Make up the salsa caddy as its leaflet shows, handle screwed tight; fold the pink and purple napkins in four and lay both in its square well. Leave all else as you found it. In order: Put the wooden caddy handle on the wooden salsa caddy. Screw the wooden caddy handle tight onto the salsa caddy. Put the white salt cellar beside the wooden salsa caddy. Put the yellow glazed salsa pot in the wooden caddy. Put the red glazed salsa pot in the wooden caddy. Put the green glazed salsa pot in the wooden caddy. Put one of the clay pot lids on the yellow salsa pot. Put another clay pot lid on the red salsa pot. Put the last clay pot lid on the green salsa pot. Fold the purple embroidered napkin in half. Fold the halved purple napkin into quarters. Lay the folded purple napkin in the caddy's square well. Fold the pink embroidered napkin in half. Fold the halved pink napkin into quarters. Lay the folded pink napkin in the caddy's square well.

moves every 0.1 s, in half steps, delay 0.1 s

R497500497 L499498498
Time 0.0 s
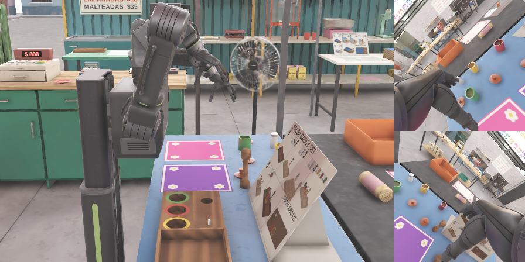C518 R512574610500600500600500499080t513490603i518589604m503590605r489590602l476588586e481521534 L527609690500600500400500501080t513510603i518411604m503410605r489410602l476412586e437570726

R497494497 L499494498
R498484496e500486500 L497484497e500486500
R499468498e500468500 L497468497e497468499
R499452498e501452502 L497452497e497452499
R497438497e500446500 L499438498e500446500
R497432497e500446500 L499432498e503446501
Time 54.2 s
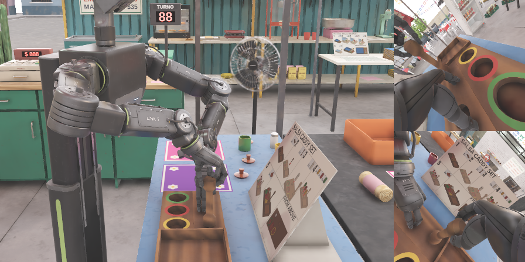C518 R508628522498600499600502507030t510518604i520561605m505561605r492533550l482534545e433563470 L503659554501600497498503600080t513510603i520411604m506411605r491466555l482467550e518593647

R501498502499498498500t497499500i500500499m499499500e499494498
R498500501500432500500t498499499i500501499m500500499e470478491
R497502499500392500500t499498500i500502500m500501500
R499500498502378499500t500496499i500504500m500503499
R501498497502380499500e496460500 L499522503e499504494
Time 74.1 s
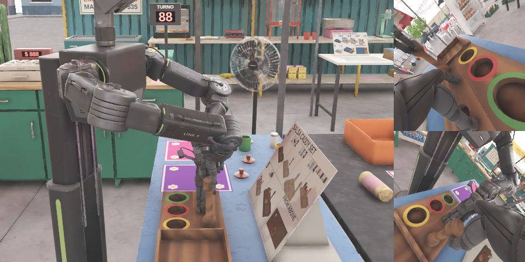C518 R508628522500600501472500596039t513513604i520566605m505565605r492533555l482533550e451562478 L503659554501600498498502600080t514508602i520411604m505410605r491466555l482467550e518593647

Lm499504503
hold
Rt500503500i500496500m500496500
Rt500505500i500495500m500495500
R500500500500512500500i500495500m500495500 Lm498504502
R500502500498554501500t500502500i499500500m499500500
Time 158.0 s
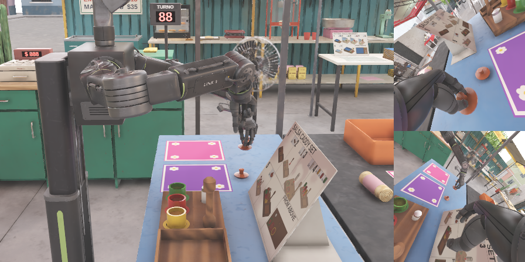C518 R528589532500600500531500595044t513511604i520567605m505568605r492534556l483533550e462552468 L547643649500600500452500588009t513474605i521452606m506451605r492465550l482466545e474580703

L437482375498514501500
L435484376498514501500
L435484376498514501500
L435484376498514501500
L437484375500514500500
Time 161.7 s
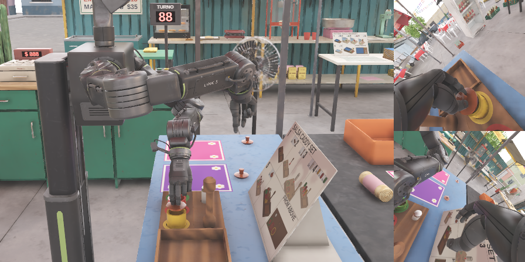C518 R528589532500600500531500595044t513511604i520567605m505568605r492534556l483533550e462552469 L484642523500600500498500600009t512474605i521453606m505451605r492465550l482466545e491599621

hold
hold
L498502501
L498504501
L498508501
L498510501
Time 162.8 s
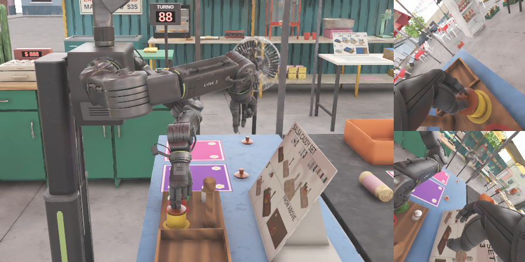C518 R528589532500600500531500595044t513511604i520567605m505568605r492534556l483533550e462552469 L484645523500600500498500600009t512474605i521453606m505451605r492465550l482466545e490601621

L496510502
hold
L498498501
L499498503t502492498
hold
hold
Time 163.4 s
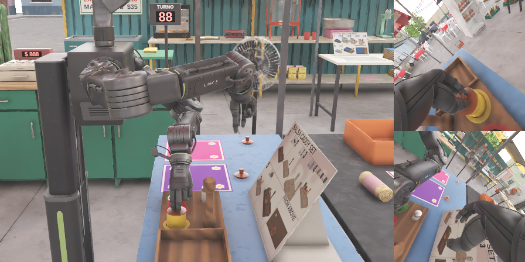C518 R528589532500600500531500595044t513511604i520567605m505568605r492534556l483533550e462552469 L484646523500600500498500600009t512474605i521453605m505451605r492465550l482466545e490601621

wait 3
Lt501497499i499502499m500501499
Lt500501500i500499500m500499500
hold
Lt500502500i500499500m500498500
Lt500502500i500498500m500498500
Lt500503500i500496500m500496500
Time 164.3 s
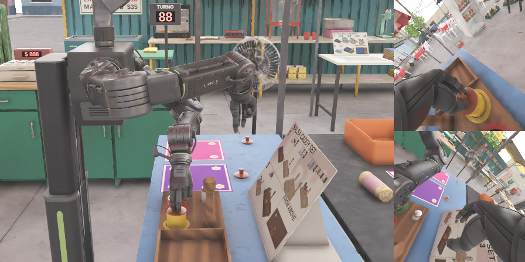C518 R528589532500600500531500595044t513511604i520567605m505568605r492534556l483533550e462552469 L484646523500600500498500600013t512476605i521451606m505449605r492465550l482466545e490601621

Lt500507500i500489500m500492500r500500502l500500501
Lt500504500l500501503
Ll500501503
Li499498500r500500502l500501503
hold
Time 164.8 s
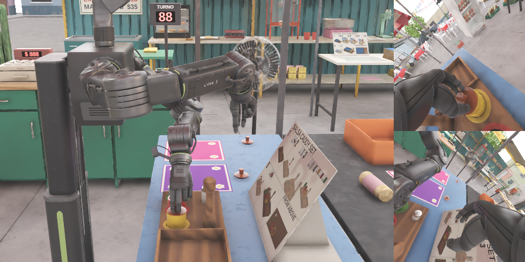C518 R528589532500600500531500595044t513511604i520567605m505568605r492534556l483533550e462552469 L484646523500600500498500600028t512481605i520440606m505441605r492465552l482467548e490601621

Lr500500502
L496490502l500500501
L496476502
L497456503r500501501
L501440506
L505434515t500504500i500496500m501495501
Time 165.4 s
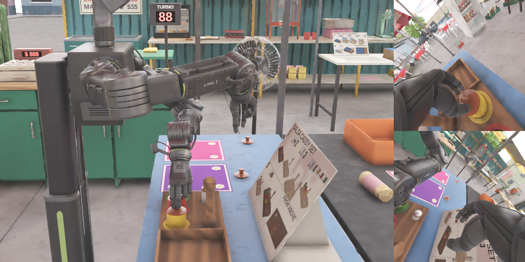C518 R528589532500600500531500595044t513511604i520567605m505568605r492534556l483533550e462552469 L484642523500600500498500600028t512481605i520440606m505441605r492465554l482467550e491600621

L513436529r500501501
L528452555502498499500m500497500
L545470583502496499500
L557490606502494499500e529482601
L562500617500494500500e523484614
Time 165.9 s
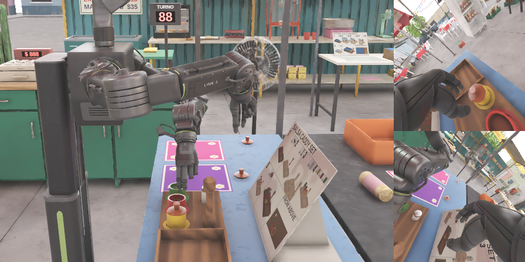C518 R528589532500600500531500595044t513511604i520567605m505568605r492534556l483533550e462552469 L490632532501600500497500600035t512485605i520436606m505437605r492467556l482467550e495596628

L564508623500494500500e515484620
L564510623501494502500
L564510623501494502500
L564510623503494501500
L564510623502494499500
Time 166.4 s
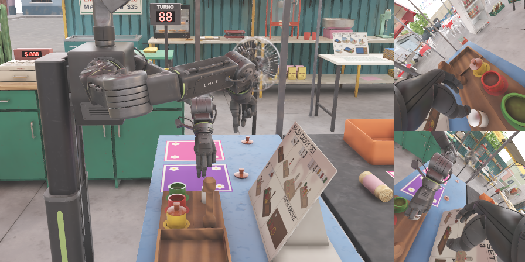C518 R528589532500600500531500595044t513511604i520567605m505568605r492534556l483533550e462552468 L504633556500600500492501600036t512485605i520436606m505437605r492467556l482467550e498593652

L567512624502494499500
L564512623500494500500
L566510622
L564510623500494500500
L566510622502494499500
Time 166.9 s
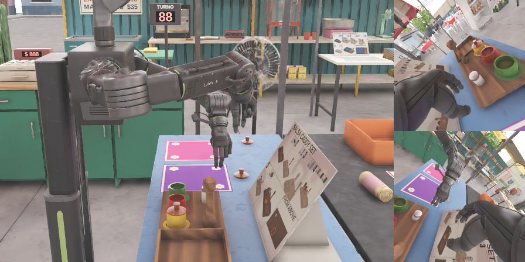C518 R528589532500600500531500595044t513511604i520567605m505568605r492534556l483533550e462552468 L518635581500600500488500599036t512485605i520436606m505437605r492467556l482467550e493591673

L564510623502494499500
L564510623502494499500
L563510621500494500500
L563510621500494500500e475484543
L560516613500494500500
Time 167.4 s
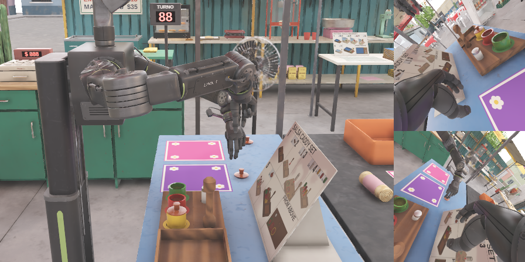C518 R528589532500600500531500595044t513511604i520567605m505568605r492534556l483533550e461552468 L532638606500600500484500599036t512485605i520436606m505437605r492467556l482467550e486588688

L555526602
L544542581502496499500
L528554555
L514558533
L505554515
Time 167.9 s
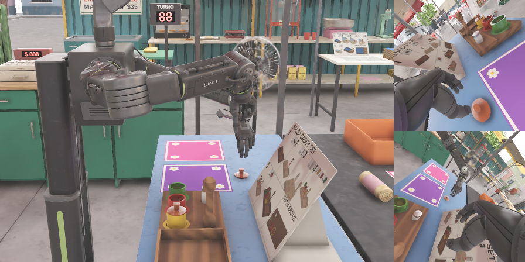C518 R528589532500600500531500595044t513511604i520567605m505568605r492534556l483533550e461552468 L542645624500600500481500598036t512485605i520436606m505437605r492467556l482467550e483589692

L501540506
hold
L498508501
L498502501500498500500
hold
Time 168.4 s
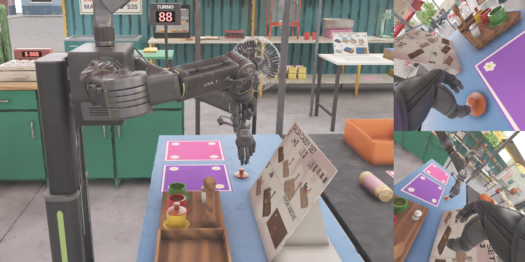C518 R528589532500600500531500595044t513511604i520567605m505568605r492534556l483533550e461552468 L543652625500600500481500598036t512485605i520436606m505437605r492467556l482467550e482592691

hold
L498510501
L498522501
L498538501
L497546499
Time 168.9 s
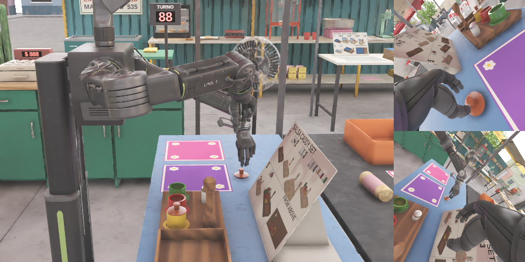C518 R528589532500600500531500595044t513511604i520567605m505568605r492534556l483533550e461552468 L543654625500600500480500598036t512485605i520436606m505437605r492467556l482467550e482593690

L497546499
L496540500
L496524502
L496512502
hold
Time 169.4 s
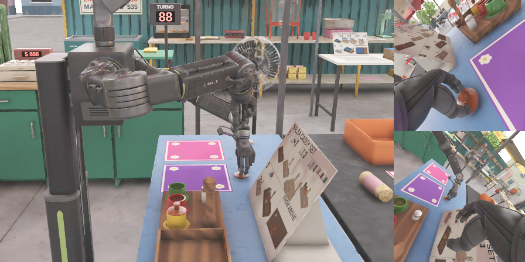C518 R528589532500600500531500595044t513511604i520567605m505568605r492534556l483533550e462552468 L543662625500600500480500598036t512485605i520436606m505437605r492467556l482467550e481597688

Lt500496500i500504500m500503500
Lt500493500i500506500m500505500
Li500506500
Lt500495500i500506500m500505500
Lt500495500i500506500m500505500
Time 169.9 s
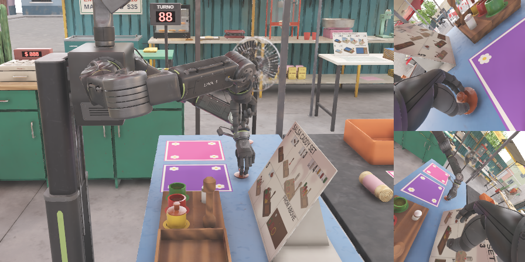C518 R528589532500600500531500595044t513511604i520567605m505568605r492534556l483533550e461552468 L542662625500600500480500598024t512479605i520442606m505442605r492467556l482467550e481597688

Lt500495500i500506500m500505500
Lt500495500i500506500m500505500
Lt500495500i500506500m500505500
Lm500505500
Lt500497499i500503499m500501500
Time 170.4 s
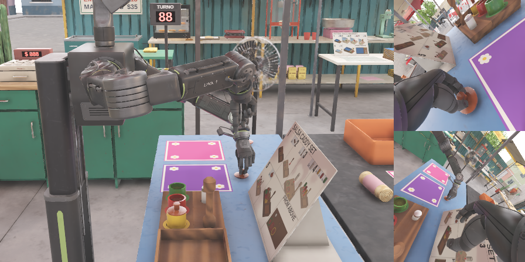C518 R528589532500600500531500595044t513511604i520567605m505568605r492534556l483533550e462552468 L542662625500600500480500598011t512473605i520450606m505449606r492467556l482467550e481597688

Lt501492497i499505498m500502498r500499498l501499499
Lr500500497l501500498
L498496501t501491498i499506499m500503499l501500498
L498482501i499506498r500500498l500500498
L498462501e507476510
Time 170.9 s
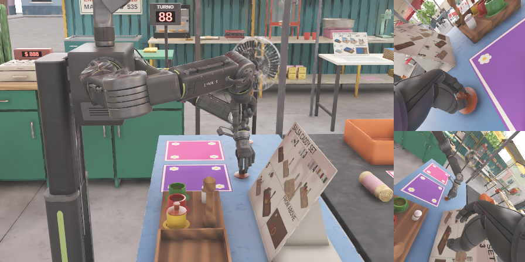C518 R528589532500600500531500595044t513511604i520567605m505568605r492534556l483533550e462552468 L542662625500600500480500598009t512472605i521451606m505449605r492467553l483467548e481597688

L497434497r500500498l500500498
L491410489500502500500
L472406466
L455416441500504500500t502491497m500504498r500499498l500499499
L437438416498506501500i498506498
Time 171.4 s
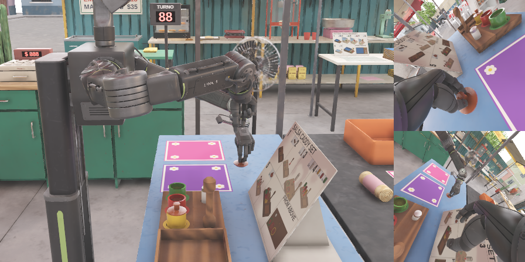C518 R528589532500600500531500595044t513511604i520567605m505568605r492534556l483533550e461552468 L540648622501600501481500598009t512472605i521451606m505450605r492467551l482467546e482591691

L426456399498508501500l500499499
L420468391498508501500r499499499l500499499
L419474389500506500500
L417476390500506500500e533504455
L417476390498506501500
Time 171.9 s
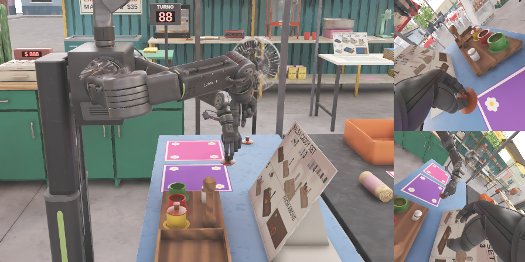C518 R528589532500600500531500595044t513511604i520567605m505568605r492534556l483533550e462552468 L525639601501600501486499599009t512472604i520451606m505450605r491465549l482465544e485589688

L416474388498508501500
L416474388498508501500
L416476388500508500500
L417476390500508500500
L417474390498508501500t502493498i499506498m500502499
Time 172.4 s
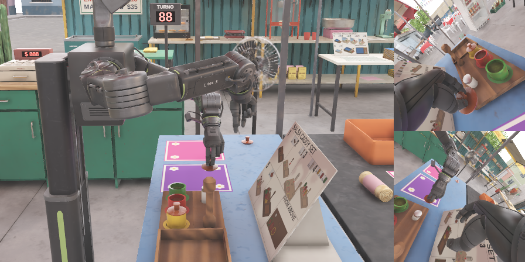C518 R528589532500600500531500595044t513511604i520567605m505568605r492534556l483533550e462552468 L508635578500600501491499600009t512472604i520451606m505450605r491465549l482465544e492592675

L417474390498506501500
L417476390498506501500r500500501l500501501
L418478392500506500500
L424492400498506501500
L435510415497506499500
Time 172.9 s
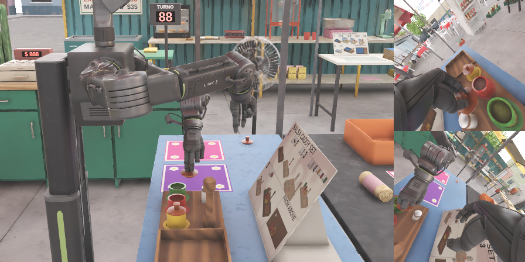C518 R528589532500600500531500595044t513511604i520567605m505568605r492534556l483533550e462552468 L492630555500600501496499600009t513472604i520451606m505450605r491465550l482466545e498595654

L452534440t501492498m500503499
L470550465t501491498i499507498r500500499
L485556485500502500500l501499499
L494552496t502491498e489518494
L496534502r500499499e493508499
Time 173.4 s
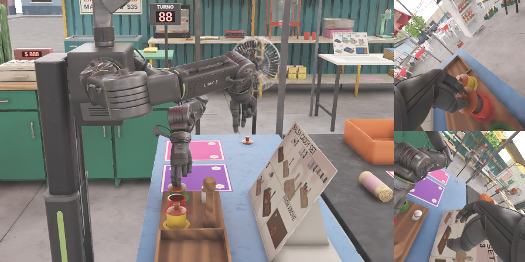C518 R528589532500600500531500595044t513511604i520567605m505568605r492534556l483533550e462552469 L484638544500600500498500600009t512472605i521451606m505450605r491465549l482466544e495600641

Le498502501
hold
hold
L498500501
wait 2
L499500503
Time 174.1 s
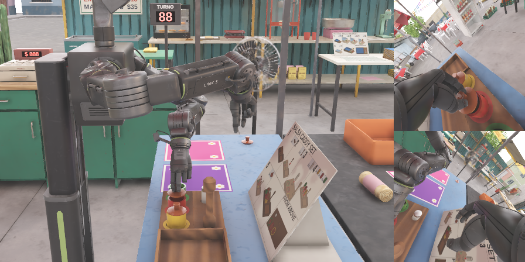C518 R528589532500600500531500595044t513511604i520567605m505568605r492534556l483533550e462552468 L484642544500600501498499600009t513472605i521451606m505450605r491464548l482465544e495601641

L497504503
L498508505
L497512503
L499512503
L498512501
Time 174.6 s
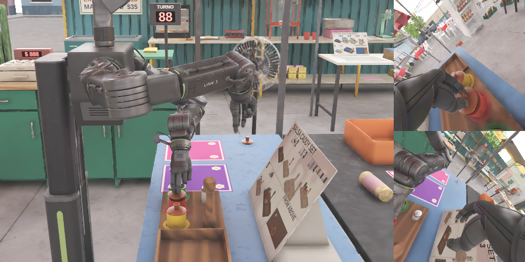C518 R528589532500600500531500595044t513511604i520567605m505568605r492534556l483533550e462552468 L484643544500600501498499600009t513472605i521451606m505450605r491464548l482465544e494601641

L498512501
L497512503
L497510503
L497510503
hold
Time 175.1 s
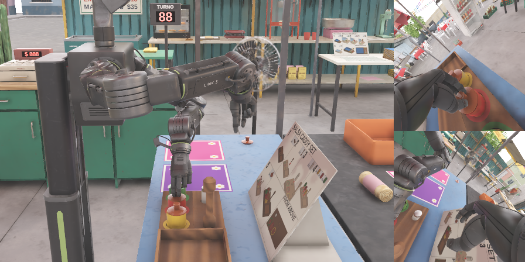C518 R528589532500600500531500595044t513511604i520567605m505568605r492534556l483533550e462552468 L484646544500600500498500600009t513472605i521451606m505450605r491464548l482465544e493603642

L498498501
hold
hold
hold
hold
hold
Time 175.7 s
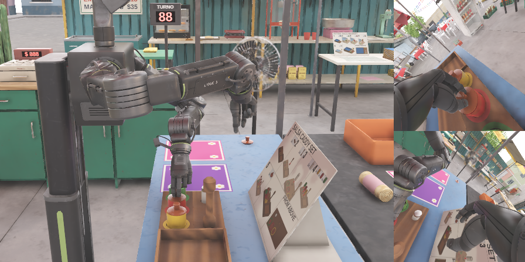C518 R528589532500600500531500595044t513511604i520567605m505568605r492534556l483533550e462552468 L484646544500600500498500600009t513472605i521451606m505450605r491464548l482465544e493603641

Lt502492498i498506498m500502499
Lt501497499i499502499m500501500
Lt500501500i500499500m500499500
Lt500501500
Lt500501500i500498500m500498500
Lt500502500i500498500m500497500
Lt500504500i500495500m500495500
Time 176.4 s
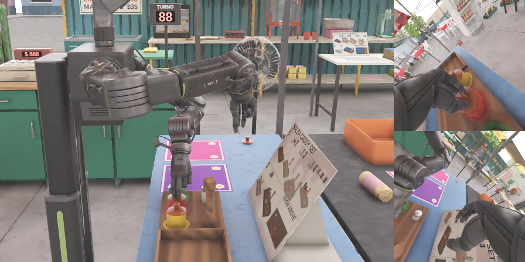C518 R528589532500600500531500595044t513511604i520567605m505568605r492534556l483533550e462552468 L484646544500600501498499600013t512475605i521449606m505448605r491464548l482465544e493603641

Lt500507499i500490499m500492500r500500501l500500502
Li499492499m500494500r500503503l500500503
Lt500503500r500502504l500501504
Li500499500r500500502
L497486503r500500502
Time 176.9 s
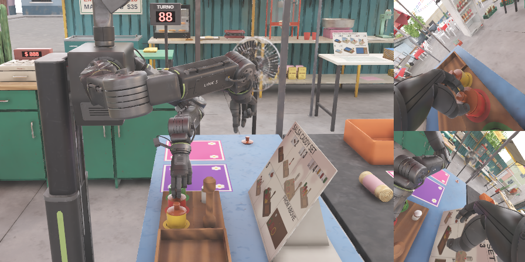C518 R528589532500600500531500595044t513511604i520567605m505568605r492534556l483533550e462552468 L484646544500600501498499600028t512481604i520440605m505440605r491466552l482466548e493603641

L497470503r500500502l500500501
L498450505r500501502
L501438508500498500500t500501500i500499500m500499500r500500502
L507434521500492500500t500504500i500496500m500496500
L513436540500486500500
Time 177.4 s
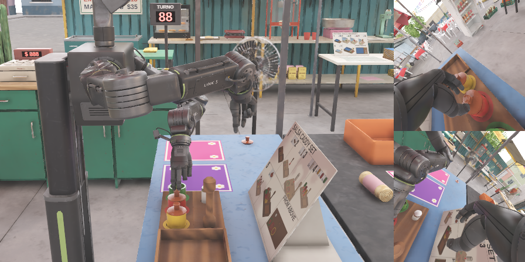C518 R528589532500600500531500595044t513511604i520567605m505568605r492534556l483533550e462552468 L484638545500600500498500600029t512482605i520439605m505440605r492466555l482466549e495600642

L524454570500474500500
L537474600500464500500
L546492622500456500500
L552502630500454500500
L553506632500452500500
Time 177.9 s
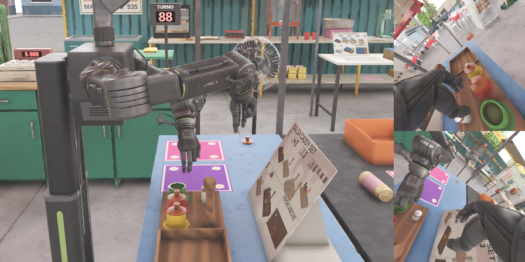C518 R528589532500600500531500595044t513511604i520567605m505568605r492534556l483533550e462552468 L491631562500600500476500597036t512485605i520436605m505436605r492466555l482466549e496598656

L551508633500452500500
L552508634502452499500e450486620
L552510634502452499500e445480614
L552508634502452499500
L552508634500452500500
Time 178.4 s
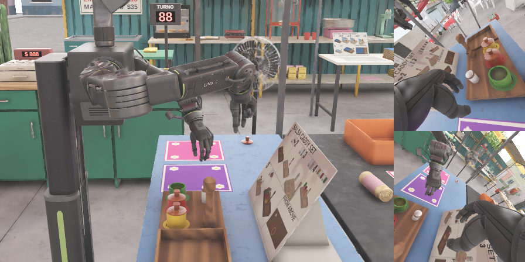C518 R528589532500600500531500595044t513511604i520567605m505568605r492534556l483533550e462552468 L503632588500600499445500583036t512485605i520436605m505436605r492466555l482466549e486597681

L552508634501452502500
L552508634501452502500
L552508634502452499500
L552508634502452499500
L551508633502452499500
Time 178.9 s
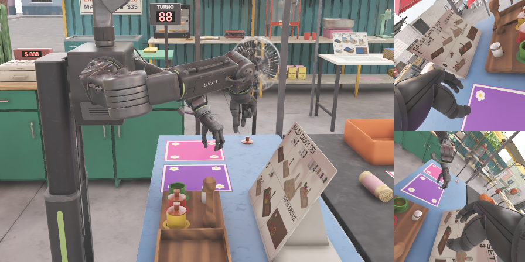C518 R528589532500600500531500595044t513511604i520567605m505568605r492534556l483533550e462552468 L514634616500600499420500560036t512485605i520436605m505436605r492466555l482466549e472591700

L551508633502452499500e445462548
L553508632502452499500e450464541
L553506632502452499500e456466534
L553506632500452500500e462470528
L550506631500452500500
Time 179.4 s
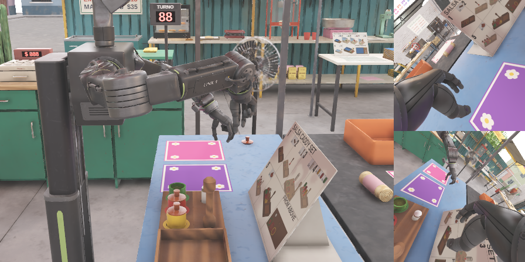C518 R528589532500600500531500595044t513511604i520567605m505568605r492534556l483533550e462552468 L526636643500600500404500529036t512485605i520436605m505436605r492466555l482466549e460584711

L550506631500452500500
L550506631502452499500
L551508633502452499500
L553506632502452499500
L553506632502452499500
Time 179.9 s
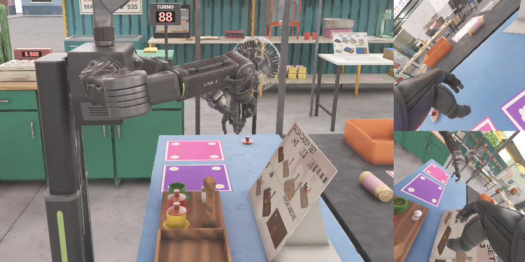C518 R528589532500600500531500595044t513511604i520567605m505568605r492534556l483533550e462552468 L537637670499600499400499496036t512485605i520436605m505436605r492466555l482466549e454579715

L552506630502452499500
L552506630502452499500
L550506631502452499500e524504490
L552506630501452497500e533506486
L551508628502452499500
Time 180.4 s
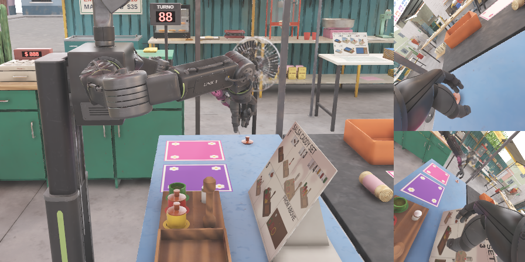C518 R528589532500600500531500595044t513511604i520567605m505568605r492534556l483533550e462552468 L548639697499600499407499462036t512485605i520436605m505436605r492466555l482466549e456580714

L548514621502454499500
L545526609502458499500
L534540583504468498500
L522554556504478498500
L510558528
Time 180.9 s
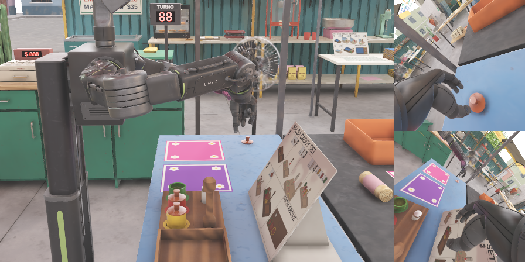C518 R528589532500600500531500595044t513511604i520567605m505568605r492534556l483533550e462552468 L558644720500600499423499437036t512485605i520436605m505436605r492466555l482466549e465583709

L504556509
L500540500502498499500
hold
hold
hold
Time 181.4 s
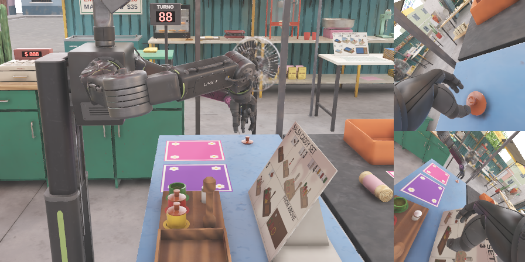C518 R528589532500600500531500595044t513511604i520567605m505568605r492534556l483533550e461552468 L559653723500600500425500434036t512485605i520436605m505436605r492466555l482466549e468587705

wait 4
L498498496
hold
hold
hold
L499508498
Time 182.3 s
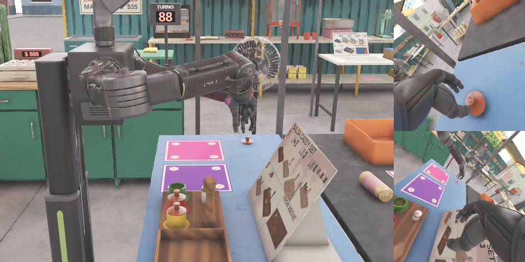C518 R528589532500600500531500595044t513511604i520567605m505568605r492534556l483533550e462552468 L559653722500600500425500434036t512485605i520436605m505436605r492466555l482466549e468588705

L501520497
L500536496
L500544496
L498544496
L499536498
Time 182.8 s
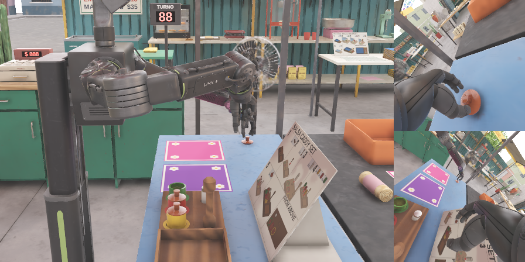C518 R528589532500600500531500595044t513511604i520567605m505568605r492534556l483533550e462552468 L560659722500600500425500434036t512485605i520436605m505436605r492466555l482466549e470590703

L497522499
hold
hold
Lt500495500i499503500m500503500l501501501
Lt500493500i499505500m500505500
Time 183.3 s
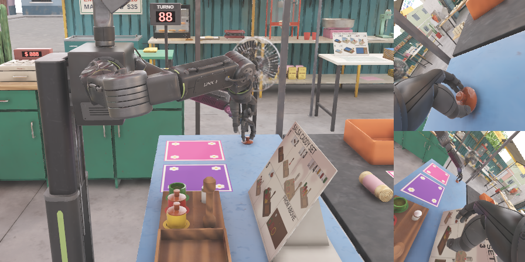C518 R528589532500600500531500595044t513511604i520567605m505568605r492534556l483533550e462552468 L560663722500600500425500434036t512485605i520436605m505436605r492466555l482466549e471592701

Lt500493500i500505500m500505500
Lt500494500i500505500m500505500
Lt500495500i500505500m500505500
Lt500495500i500505500m500505500
Lt500495500i500505500m500505500
